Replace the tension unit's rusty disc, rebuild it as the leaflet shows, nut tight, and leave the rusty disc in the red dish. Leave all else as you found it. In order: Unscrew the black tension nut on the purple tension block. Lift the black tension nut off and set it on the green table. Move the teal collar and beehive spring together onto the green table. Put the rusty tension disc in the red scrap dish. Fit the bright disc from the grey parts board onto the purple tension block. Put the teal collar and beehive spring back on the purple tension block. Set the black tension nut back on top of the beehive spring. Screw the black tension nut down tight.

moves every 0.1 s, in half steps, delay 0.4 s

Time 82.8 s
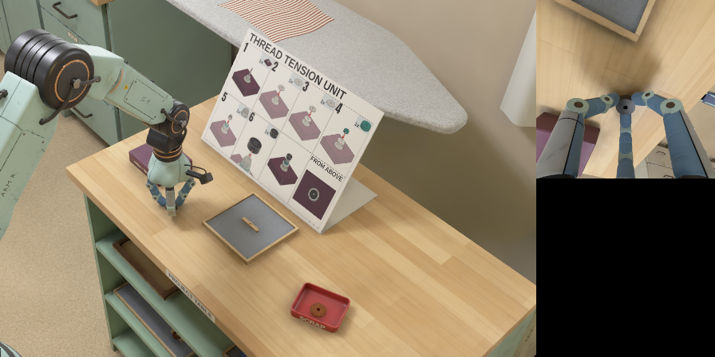C542 R463780532500600500419500441021t500482646i516509646m483510646e428658481

R494412522500486500500
R488426545498484501500
R482452569498486501500
R477482587500486500500
R475498596500486500500
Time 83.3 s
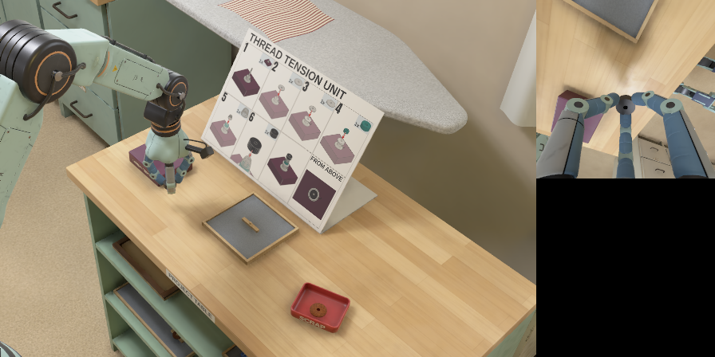C542 R463762533500600501423500436021t500482646i516509646m483510646e423650475

R474502594500488500500
R476504586500490500500
R481504572502492499500
R487506549502494501500
R493510527
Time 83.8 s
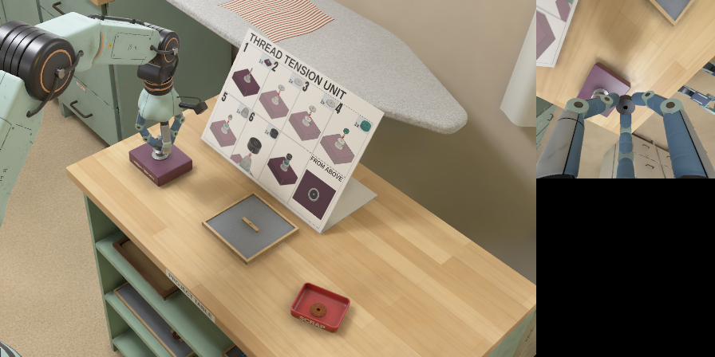C542 R457753555500600499433500426021t500482646i516509646m483510646e421655482

hold
Ri490496496m509493495
hold
R500500500
hold
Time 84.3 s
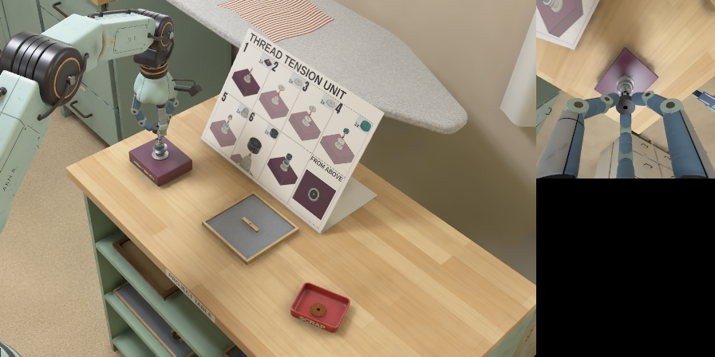C542 R453755569500600500438499422021t500482646i516509646m483510646e421666493

hold
R500508500
R500516500
R502518499
R502516499
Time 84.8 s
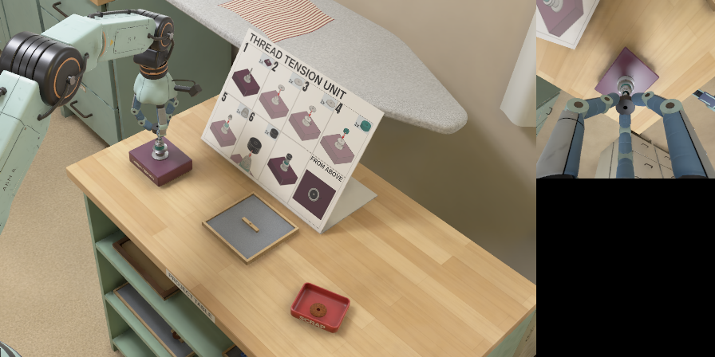C542 R453755569500600500437500422021t500482646i515509646m482509646e421666493

R500514500i492495496m511494495
R500512500
hold
hold
R498504501500546500500t500508497i490494495m512493494
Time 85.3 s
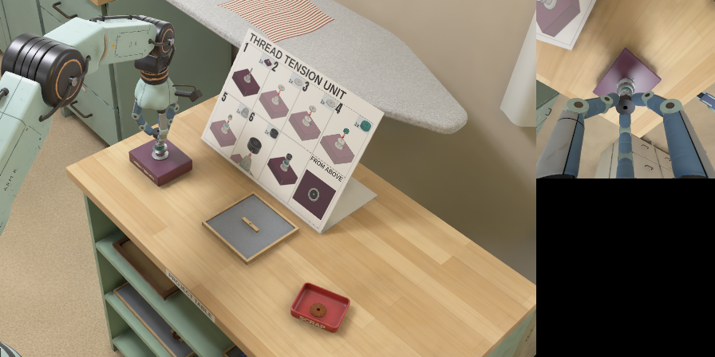C542 R453759569500600500437500422021t500482646i515509646m482509646e421667494

R498504501500592500500t500509496i489494494m513493493
R500504500500608500500
R500504500500608500500m512492494
R501502502500610500500
R501502502502610499500i488494494
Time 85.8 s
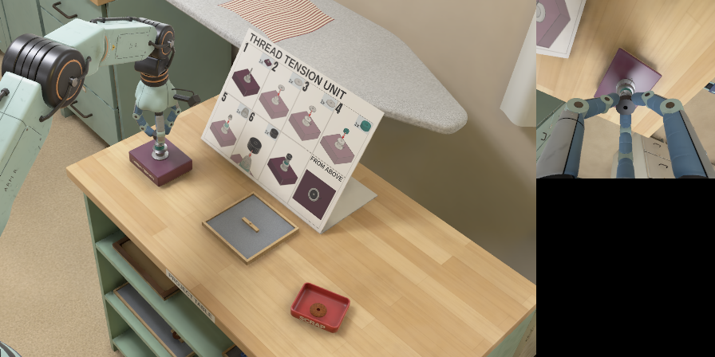C542 R453760569500600500421500439021t500482646i516509646m483510646e421667494

R501502502502612499500
R501502502501612502500
R501504502501610502500
R501504502502612499500
R502502501502612499500i487495494
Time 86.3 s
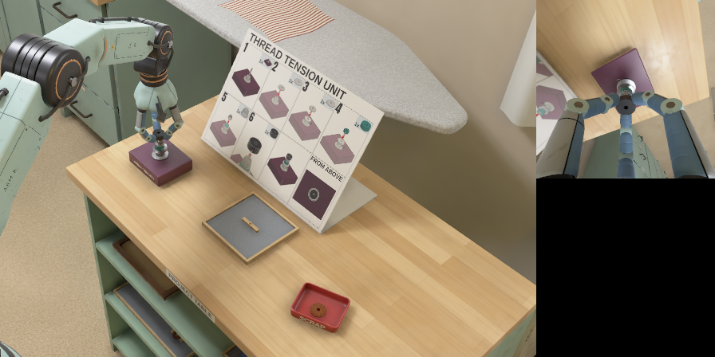C542 R453760569501600500407500536021t500482645i517509646m484510645e421667494

R502502501501612502500
R502504501501612502500
R502504501502612499500
R502502501502612499500
R502502501501610502500
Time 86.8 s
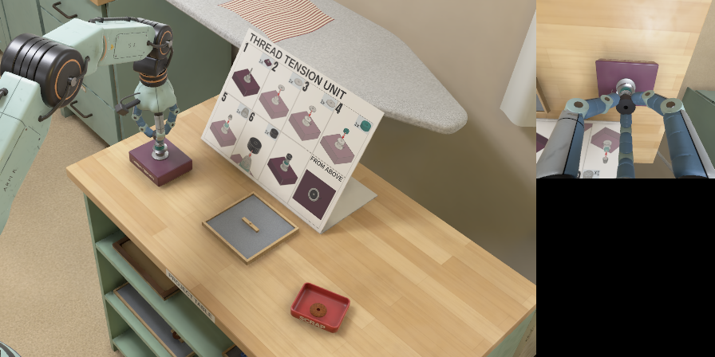C542 R453760569500600500484500599021t500482646i517508646m484510645e421667494

R504504499501610502500i486496494m511491494
R504504499502612499500
R502502499502612499500
R502504499500612500500
R502504499500612500500
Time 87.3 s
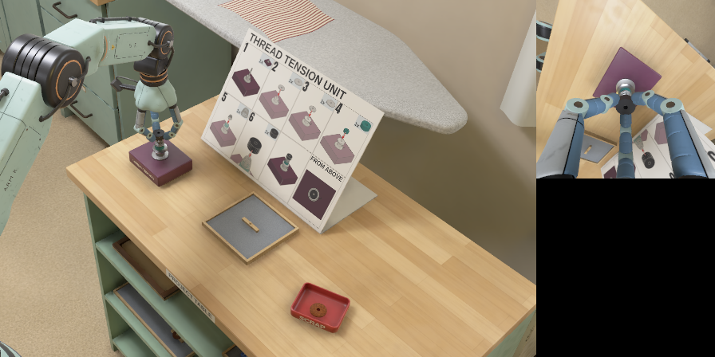C542 R453760569499600500577501564021t500482646i517508646m484510645e421667494

R501502498500610500500
R501504498501612502500
R501504498501610502500
R501504498500612500500
R499504498500610500500
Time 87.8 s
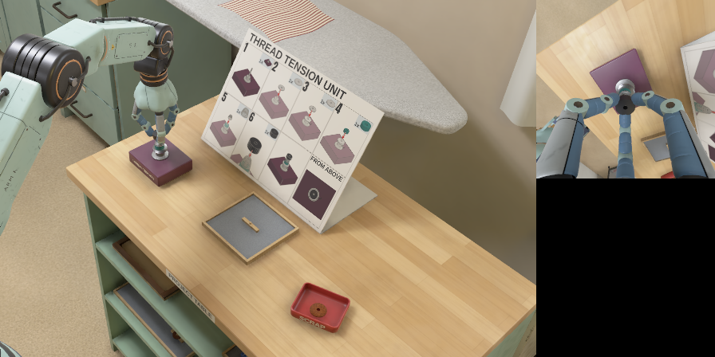C542 R453760569500600500597500476021t500482646i516509645m483509645e421667494

R499504498500610500500
R499504498500604500500
R500504500500564500500i488496495m512493494
R500504500500524500500
hold
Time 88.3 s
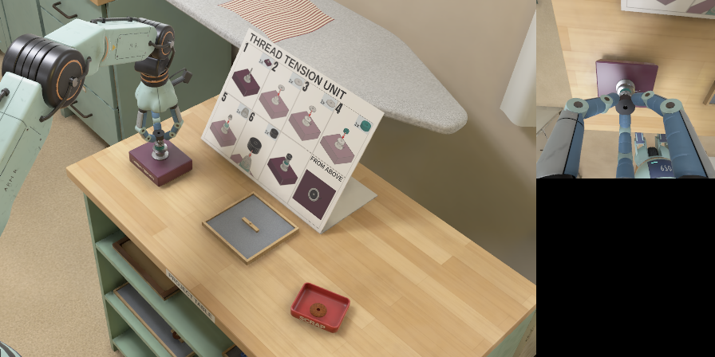C542 R453760569500600500518500402021t500482646i516509645m483509646e421667494

hold
R498502501500498500500t500507497i491496496m509494496
R496502501500488500500t500502499i497499499m503498499
R496504501498450501500t500499500i501500500m499500500
R498504501498410499500t500497500i502501500m497502500
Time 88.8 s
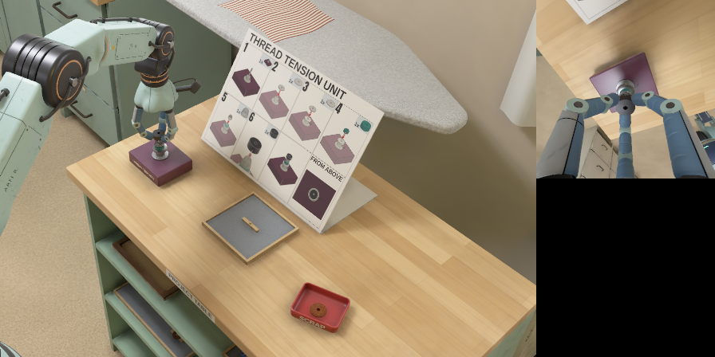C542 R453760569500600500479500402021t500482646i515509646m483509646e421667494

R498504501499392498500t500495500i504503500m495503500
R498500501500390500500t500492500i507505500m493505500
R500498500500390500500i507504501m495503501
R500500500500392500500t500495501
R500500500498390501500
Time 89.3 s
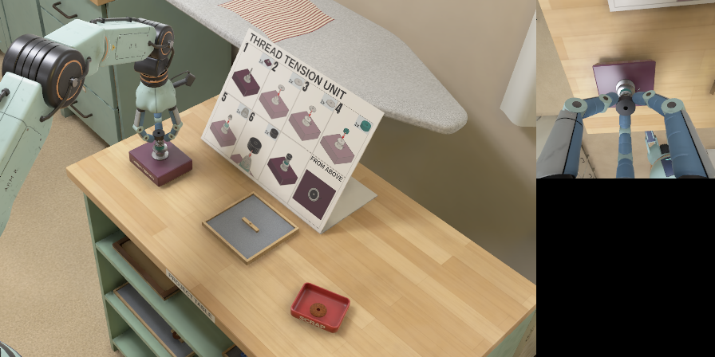C542 R453761569500600500525500403026t500479646i518510646m481510646e421668494

R500500500498390499500
R500500500499390498500
R500500500500390500500
R500500500498390501500
R500500500498390501500
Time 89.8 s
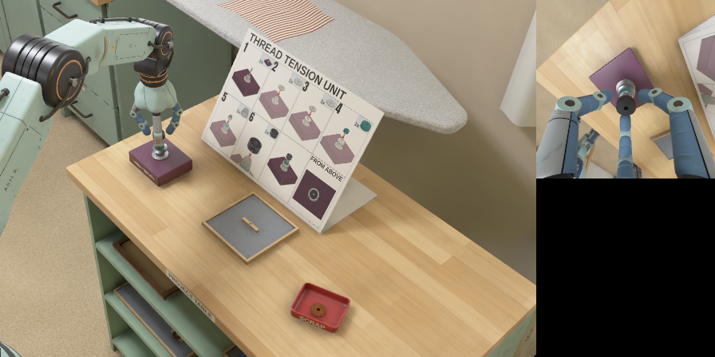C542 R453761569500600500596500473041t500471647i525514647m475514647e421668494

R500500500500388500500
R500500500500388500500
R500500500499390498500
R500500500498390499500
R500500500498390501500
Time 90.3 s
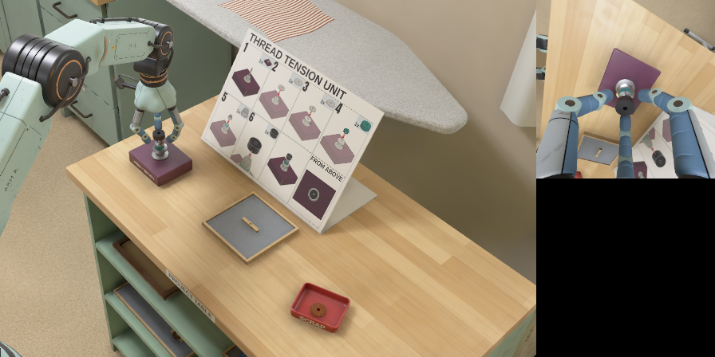C542 R453761569500600500579500561041t500471647i525514647m475514647e421668494

R500500500500392500500
R500500500499390498500
R500500500499390498500
R500500500498390501500
R500500500498390501500
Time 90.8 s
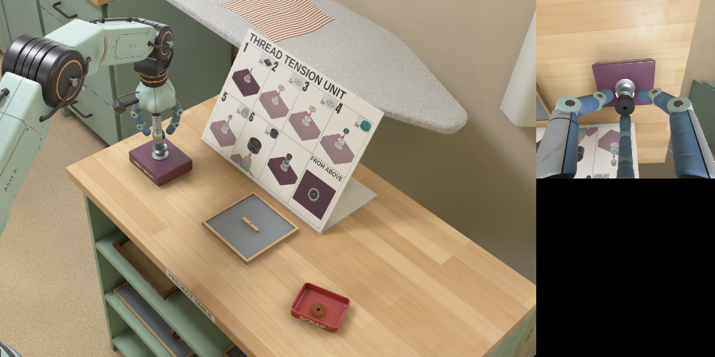C542 R453761569500600500475500597041t500471647i525514647m475514647e421668494

R500500500499390498500
R500500500499390498500
R499500498500390500500
R500500500498390501500t500505500i495497500m505498500
R500500500499390498500
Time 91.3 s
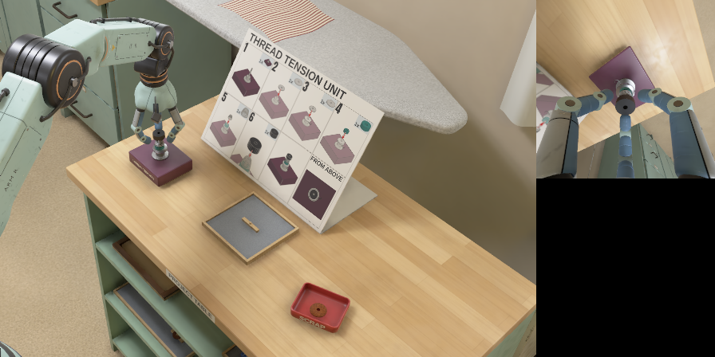C542 R453761569500600500404500528041t500471647i525514647m475514647e421668494

R500500500500396500500t500505500m505498500
R500500500500438500500t500505500i495497500m505497500
R500500500500480500500t500505500i495497500m505497500
R500500500500502500500t500505500i495497500m505497500
R500500500500514500500t500505500i499499500m505497500
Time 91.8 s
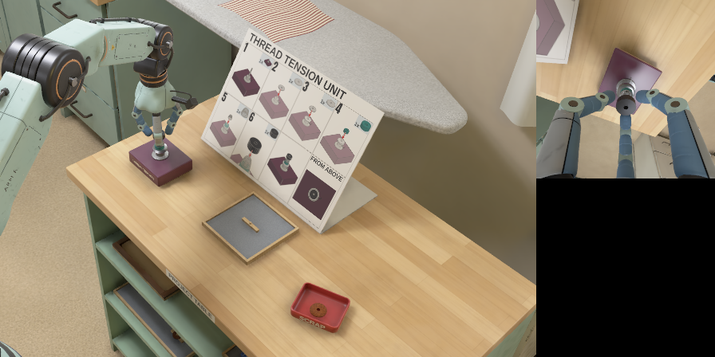C542 R453761569500600500421500438035t500475647i522513647m478513647e421667494

R500500500500550500500t500502499i497498498m502499499
R500500500500588500500t500505497i491495496m507496496
R500502500500604500500t500509495i486493493m511493493
R500500500500608500500t500512495i484492492m514491492
R500500500502612501500
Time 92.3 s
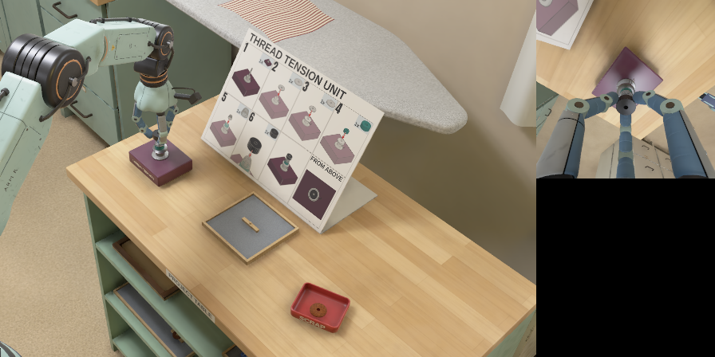C542 R453761569500600500433500426024t500480648i518510648m484510648e421667494

R500500500502612501500
R498500501500610500500m513492493
R498500501500610500500
R498500501501608502500
R500500500501608502500
